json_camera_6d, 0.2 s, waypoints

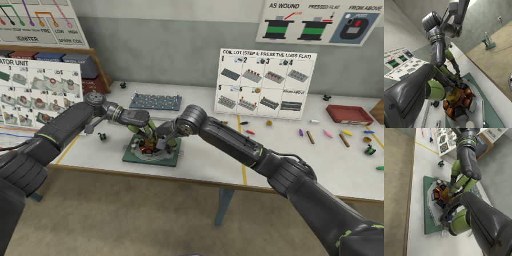R -91 72 641, -1 69 72, -76 -47 44, 18, tips 15 27 124, 23 59 126, 6 60 126, -10 43 56, -22 42 51. L -155 38 648, 42 67 61, -90 22 38, 0, tips 16 -47 122, 24 -51 126, 6 -48 124, -10 -43 56, -22 -42 51. Base. Head -6 46. Camera 1375, 0 -70 -72
{"right": {"position": [-0.091, 0.072, 0.641], "rotation": [-0.648, 0.544, -0.533, -0.761, -0.475, 0.442], "gripper": 0.018, "thumb": [0.015, 0.027, 0.124], "index": [0.023, 0.059, 0.126], "middle": [0.006, 0.060, 0.126], "ring": [-0.010, 0.043, 0.056], "little": [-0.022, 0.042, 0.051]}, "left": {"position": [-0.155, 0.038, 0.648], "rotation": [-0.121, 0.710, -0.694, -0.898, 0.220, 0.381], "gripper": 0.000, "thumb": [0.016, -0.047, 0.122], "index": [0.024, -0.051, 0.126], "middle": [0.006, -0.048, 0.124], "ring": [-0.010, -0.043, 0.056], "little": [-0.022, -0.042, 0.051]}, "base": [0.000, 0.000, 0.000], "head": [-0.099, 0.799]}

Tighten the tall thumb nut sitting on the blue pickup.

{"right": {"position": [-0.091, 0.072, 0.641], "rotation": [-0.818, 0.410, -0.403, -0.575, -0.594, 0.563], "gripper": 0.003, "thumb": [0.017, 0.040, 0.121], "index": [0.022, 0.053, 0.124], "middle": [0.006, 0.051, 0.122], "ring": [-0.011, 0.042, 0.056], "little": [-0.021, 0.042, 0.051]}, "left": {"position": [-0.155, 0.040, 0.651], "rotation": [-0.111, 0.709, -0.696, -0.900, 0.225, 0.373], "gripper": 0.001, "thumb": [0.016, -0.055, 0.119], "index": [0.022, -0.044, 0.123], "middle": [0.006, -0.046, 0.123], "ring": [-0.010, -0.042, 0.057], "little": [-0.022, -0.042, 0.051]}, "base": [0.000, 0.000, 0.000], "head": [-0.099, 0.801]}
